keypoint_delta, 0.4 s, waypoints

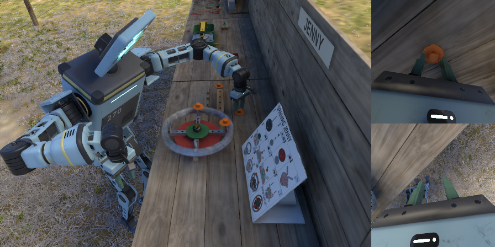R -282 766 655, 0 100 -1, -58 -1 -82, 46. L 233 928 1285, 0 100 -1, -76 -1 -65, 38. Base. Camera 1811, -5 62 78, 100 8 0

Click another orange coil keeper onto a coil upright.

R500500500 L501518499500499499500499500 B500500500
